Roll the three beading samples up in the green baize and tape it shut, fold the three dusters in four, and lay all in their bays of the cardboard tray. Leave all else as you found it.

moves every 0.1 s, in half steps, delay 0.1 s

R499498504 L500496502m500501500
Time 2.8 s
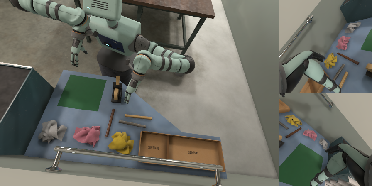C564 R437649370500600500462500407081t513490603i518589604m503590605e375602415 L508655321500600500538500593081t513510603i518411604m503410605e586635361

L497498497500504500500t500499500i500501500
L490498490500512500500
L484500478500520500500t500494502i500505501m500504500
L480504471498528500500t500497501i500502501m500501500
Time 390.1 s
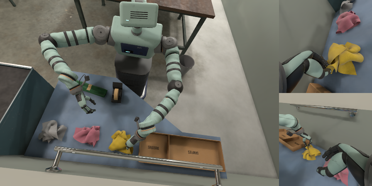C564 R458676308558581492505486401030t513518604i518560605m503561605e388646395 L513702262502600494573503568000t514465603i518452605m503453604e576656337

L495414530500492508500m500503499e524452503
L499416531500490508500
L501416533498488510500i500508497
L501414533498488510500
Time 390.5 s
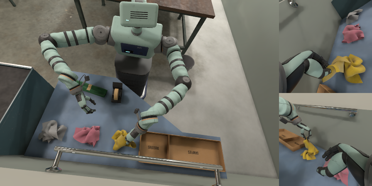C564 R458676308558581492505486401030t513518604i518560605m503561605e388646395 L511684268497600493568507573000t513465603i517452605m503453604e583645338

L502414535498488510500
L504414536500488510500
L504414538500488508500
L504412538498488508500
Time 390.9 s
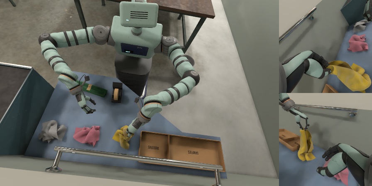C564 R458676308558581492505486401030t513518604i518560605m503561605e388646395 L511665275490599490560514579000t514465603i518453605m503453604e590635341

L504414538498488510500
L504416538498488510500e512454519
L506418536498488508500
L506420536498490508500
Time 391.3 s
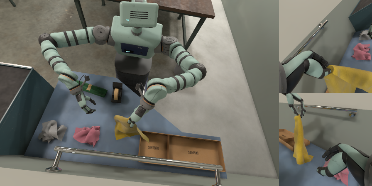C564 R458676308558581492505486401030t513518604i518560605m503561605e388646395 L512647283485598487551519584000t514465603i518453605m503453604e594624345

L506422536500490510500
L509422535500490510500
L509424535498492508500
L509430533498492508500
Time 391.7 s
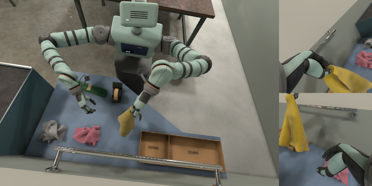C564 R458676308558581492505486401030t513518604i518560605m503561605e388646395 L513629291479596485542523587000t513465603i518453605m503453604e596616349

L508444526500492508500
L506460518501494506500
L504478509
hold
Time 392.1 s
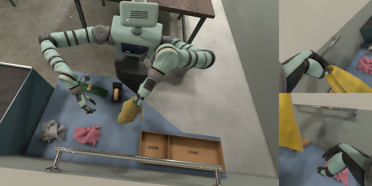C564 R458676308558581492505486401030t513518604i518560605m503561605e388646395 L514617296474595483536526590000t513465603i518453605m503453604e597610353

hold
hold
hold
hold
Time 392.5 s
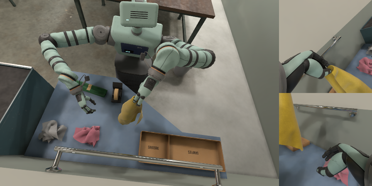C564 R458676308558581492505486401030t513518604i518560605m503561605e388646395 L514617296474595483536526590000t513465603i518453605m503453604e597610353

L502498502
L500498500
hold
L502498502
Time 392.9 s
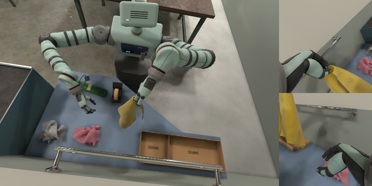C564 R458676308558581492505486401030t513518604i518560605m503561605e388646395 L514617296474595483536526590000t513465603i518453605m503453604e597610353

hold
hold
hold
hold
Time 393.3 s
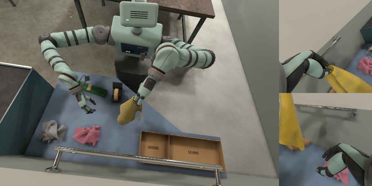C564 R458676308558581492505486401030t513518604i518560605m503561605e388646395 L514617296474595483536526590000t513465603i518453605m503453604e597610353

hold
hold
hold
hold
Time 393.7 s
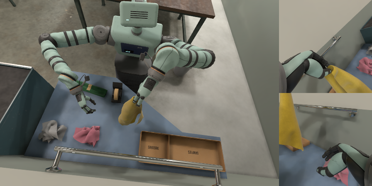C564 R458676308558581492505486401030t513518604i518560605m503561605e388646395 L514617296474595483536526590000t513465603i518453605m503453604e597610353

hold
hold
hold
hold
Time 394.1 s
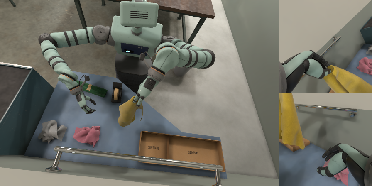C564 R458676308558581492505486401030t513518604i518560605m503561605e388646395 L514617296474595483536526590000t513465603i518453605m503453604e597610353

hold
hold
hold
hold
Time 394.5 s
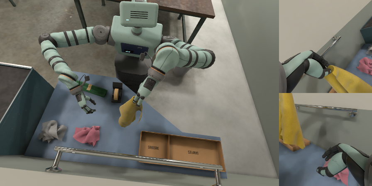C564 R458676308558581492505486401030t513518604i518560605m503561605e388646395 L514617296474595483536526590000t513465603i518453605m503453604e597610353

hold
hold
hold
hold
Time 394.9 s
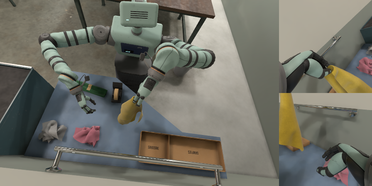C564 R458676308558581492505486401030t513518604i518560605m503561605e388646395 L514617296474595483536526590000t513465603i518453605m503453604e597610353

hold
hold
hold
hold
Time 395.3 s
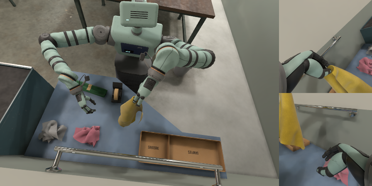C564 R458676308558581492505486401030t513518604i518560605m503561605e388646395 L514617296474595483536526590000t513465603i518453605m503453604e597610353

hold
hold
hold
hold
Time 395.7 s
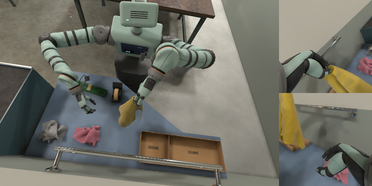C564 R458676308558581492505486401030t513518604i518560605m503561605e388646395 L514617296474595483536526590000t513465603i518453605m503453604e597610353

hold
hold
hold
hold
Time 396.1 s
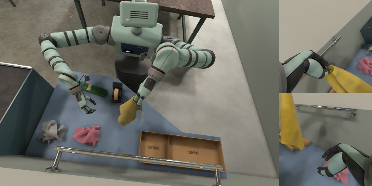C564 R458676308558581492505486401030t513518604i518560605m503561605e388646395 L514617296474595483536526590000t513465603i518453605m503453604e597610353

hold
hold
hold
hold
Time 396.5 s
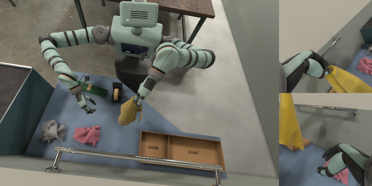C564 R458676308558581492505486401030t513518604i518560605m503561605e388646395 L514617296474595483536526590000t513465603i518453605m503453604e597610353

hold
hold
hold
hold
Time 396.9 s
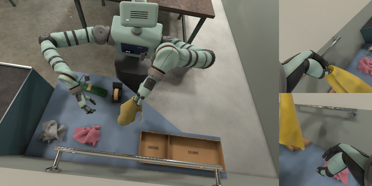C564 R458676308558581492505486401030t513518604i518560605m503561605e388646395 L514617296474595483536526590000t513465603i518453605m503453604e597610353

hold
hold
hold
hold
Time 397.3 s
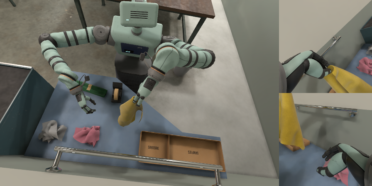C564 R458676308558581492505486401030t513518604i518560605m503561605e388646395 L514617296474595483536526590000t513465603i518453605m503453604e597610353

hold
hold
hold
hold
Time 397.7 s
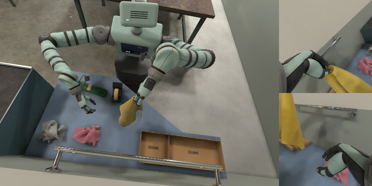C564 R458676308558581492505486401030t513518604i518560605m503561605e388646395 L514617296474595483536526590000t513465603i518453605m503453604e597610353

hold
hold
hold
hold
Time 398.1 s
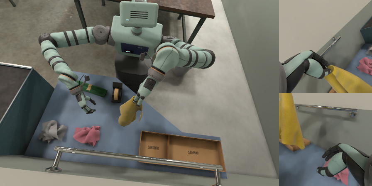C564 R458676308558581492505486401030t513518604i518560605m503561605e388646395 L514617296474595483536526590000t513465603i518453605m503453604e597610353

hold
hold
hold
hold
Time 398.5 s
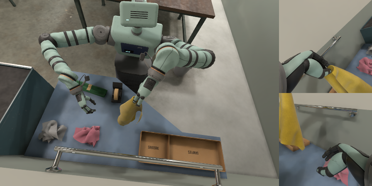C564 R458676308558581492505486401030t513518604i518560605m503561605e388646395 L514617296474595483536526590000t513465603i518453605m503453604e597610353

hold
hold
hold
hold
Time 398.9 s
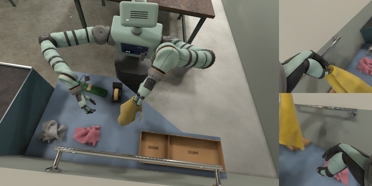C564 R458676308558581492505486401030t513518604i518560605m503561605e388646395 L514617296474595483536526590000t513465603i518453605m503453604e597610353

hold
hold
hold
hold
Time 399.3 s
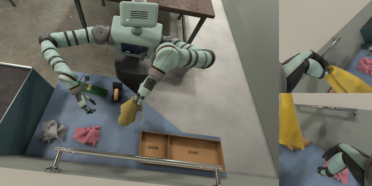C564 R458676308558581492505486401030t513518604i518560605m503561605e388646395 L514617296474595483536526590000t513465603i518453605m503453604e597610353

hold
hold
hold
hold
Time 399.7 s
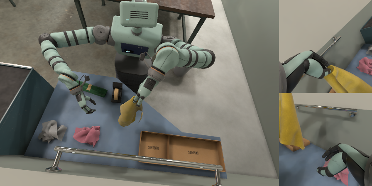C564 R458676308558581492505486401030t513518604i518560605m503561605e388646395 L514617296474595483536526590000t513465603i518453605m503453604e597610353

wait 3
R502496502
R502488502 L503488505
R501472504498500500500e504490499 L503472507498500500500e496486501
R501458506e508478502 L502458509e493472505
R503450507e510470502 L502448511e492464507
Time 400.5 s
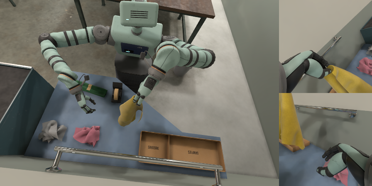C564 R458674308558581491505486401030t513518604i518560605m503561605e388644395 L514614296475595482536526590000t513465603i518453605m503453604e596609353

R503446505e511470498 L503446507e488464506
R502446502500500502500e510466500 L502446502e488462508
R502452500e510468500 L502454498e488464508
R502460500500500500500e510472500 L502460500498500500500e492468507
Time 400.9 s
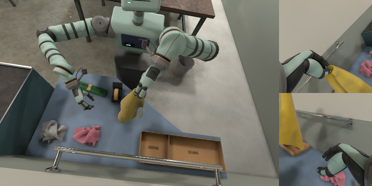C564 R458661309558581491505485401030t513518604i518560605m503561605e390636397 L514602298475595482536526589000t513465603i518453605m503453604e594599356

R500462500e510470500 L502462500e492468507
R502460502e510470500 L502460502e490468506
R502462502e510472500 L502462502e491470504
R502460502e512470501 L502462500e490468506
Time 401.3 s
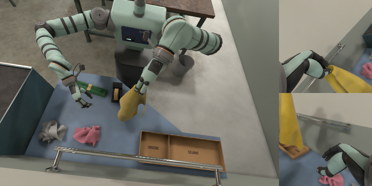C564 R458653308558581491505485401030t513518604i518560605m503561605e392629398 L514593297475595482536527589000t513465603i518453605m503453604e593591358

R502456500e513468499 L502458500e488466506
R502458500e513470499 L502458500e488468506
R502462500e513472499 L502462498e489470504
R502464500e513472499 L502466498502500500500e489472504
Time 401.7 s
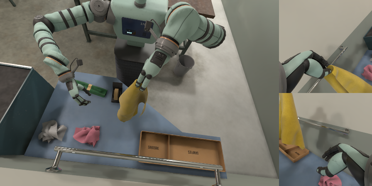C564 R458644308558581491506485401030t513518604i518560605m503561605e394621399 L514584297475595482536527589000t513465603i518453605m503453604e591583360

R502472500502500500500e513478499 L502472500e491476502
R502482500e511488498 L500484500e492488498
R502494502e507502497 L502494498e493502496
hold
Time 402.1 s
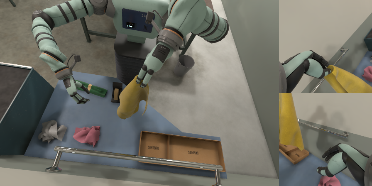C564 R458638308558581492506486401030t513518604i518560605m503561605e396616399 L514579297475595483536526589000t513465603i518453605m503453604e590578360

L502498500
hold
hold
hold
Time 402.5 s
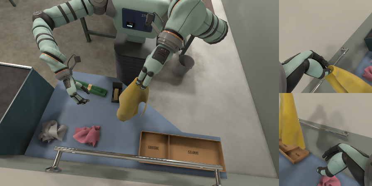C564 R458639308558581492506486401030t513518604i518560605m503561605e396617399 L514580296475595483536526590000t513465603i518453605m503453604e589578360

hold
R502496500
hold
hold
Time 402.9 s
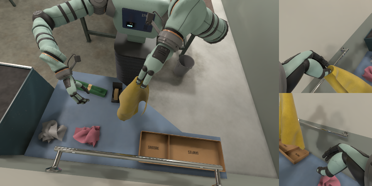C564 R458639308558581492505486401030t513518604i518560605m503561605e396617399 L514579296475595482536526589000t514465603i518453605m503453604e590578360

hold
hold
hold
hold
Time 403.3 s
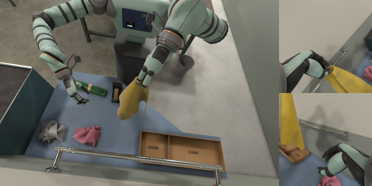C564 R458639308558581492506486401030t513518604i518560605m503561605e396617399 L514579296475595483536526589000t514465603i518453605m503453604e590578360

hold
hold
hold
hold
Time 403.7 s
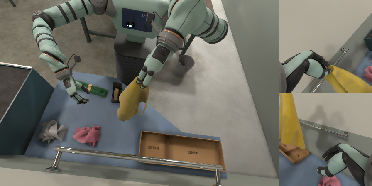C564 R458639308558581492505486401030t513518604i518560605m503561605e396617399 L514579296475595483536526589000t514465603i518453605m503453604e590578360

hold
R505494507493504503500 L503492505
R507490514487506505500t500499500i499501500m500501500 L503488507
R512486519480508508500 L502484511
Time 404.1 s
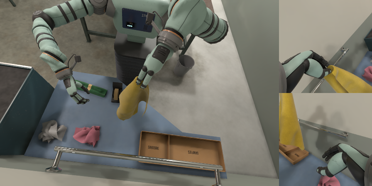C564 R458639308557581489504484401030t513518604i518560605m503561605e396617400 L514579296475595483536526589000t514465603i518453605m503453604e589578360

R516484522474510508500t500498500i500501500 L501482513
R517484524471510510500i500501500 L502480511
R518486522471510510500i500501500m500501500 L502480509498500502500
R520488521471512510500 L500480510
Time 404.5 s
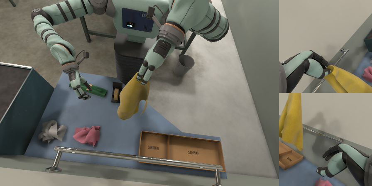C564 R461636312550581470499466406032t512517604i518561605m503562605e393617404 L514576298475595483536526589000t514465603i518453605m503453604e589576361

R520486521471512510500t500499500i500501500m500501500 L500482510
R520486519471510510500 L502482511
R522488519471510510500t500499500i500501500m500501500 L502480511
R522488519471512510500 L502480511
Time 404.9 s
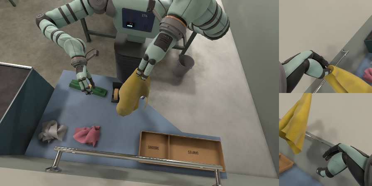C564 R464633315541576449495446416034t512516604i518563605m503563605e393626406 L513572299474595482536527589000t514465603i518453605m503453604e589575361

R522488519472512508500t500499500i500501500m500501500 L502480511498500502500
R524488520469512510500 L502480511
R525490518469510510500t500498500i500501500m500501500 L502480511
R525492518471510510500i500501500e530548496 L502480511
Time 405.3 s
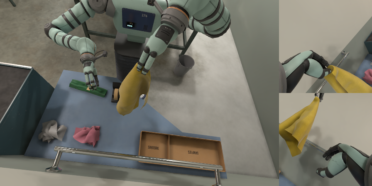C564 R469631318530564430492428431036t512515604i518563605m503564605e398639406 L513569301474595481536528589000t514465603i518453605m503453604e588573362

R525492518471512510500i500501500m500501500e532546495 L500480510
R525490516471512510500i500501500 L500482510
R525492516471512510500i500501500m500501500 L502482511498500502500
R527492516471512510500 L502480511
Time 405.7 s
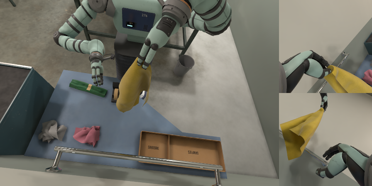C564 R473629321519549415493414449038t512514604i518565605m503565605e404649405 L513565303473595481536528589000t514465603i518453605m503453604e587571363

R527492516471510510500t500499500i500501500m500501500 L502480511
R526492514470510508500e530528496 L499480512
R526492514469510503500i500501500e532526495 L499480512
R528494514469508503500 L500480510498500502500
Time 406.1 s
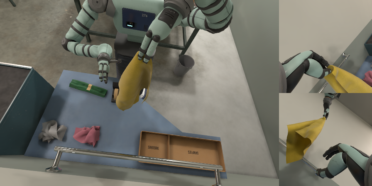C564 R479627324508530405496405470040t512513604i518566605m503566605e412658405 L513561305473594480536529589000t514465603i518453605m503453604e587569364

R529494515470508506500t501499500i500501500m500501500 L500480510
R532494513470510504500 L502480511
R532494511469510503500i500501500 L501480513498498500500
R532494511468508505500 L499480512
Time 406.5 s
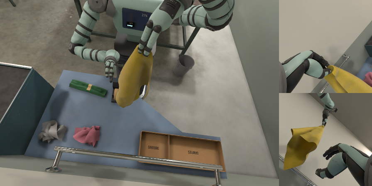C564 R485625327501507400497400493041t513513604i518566605m503567605e420664403 L513557306472594479536530588000t514465603i518453605m503453604e586567365

R532494511468508505500t500499500m500501500 L499480512498500502500
R534494512469508503500e536504477 L500480510
R537494510470508504500t500499500i500501500 L500480510
R537494510470508504500 L499480512498500500500
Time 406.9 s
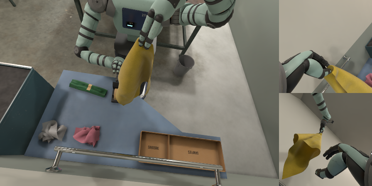C564 R492624329494482402501402517043t513512604i518567605m503567605e428666400 L513553308472593478535532588000t514465603i518453605m503453604e586565366

R537494510469508503500t500499500 L499480512
R537494508469508503500 L499480512498500502500
R537496508470510504500i500501500m500501500 L499480512
R539496509470510506500 L499480512498500502500
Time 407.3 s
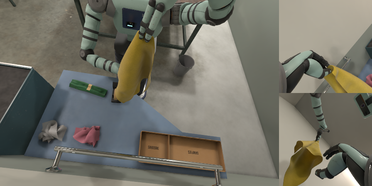C564 R500622331488459409506409540044t513511604i518568605m503568605e438667395 L512550310472593477535533588000t514465603i518453605m503453604e585563367

R538494506472508504500 L497480512
R530494505479506503500 L498482510
R519496506485504503500 L498488508498500500500
R509496504492502500500 L499492506
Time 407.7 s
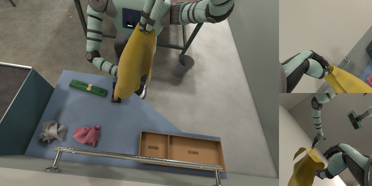C564 R508622332484441421512419558045t513511604i518568605m503569605e448666391 L512546312471593476535534588000t514465603i518453605m503453604e584561369

hold
R500498502
hold
hold
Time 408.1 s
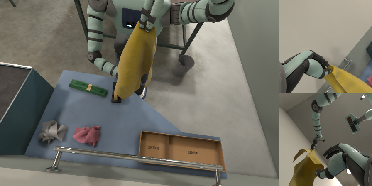C564 R510621332483438423513421560045t513511604i518568605m503569605e450665390 L512545312471592475535534587000t514465603i518453605m503453604e584561369

hold
R497496503 L497498503
R495496503
hold
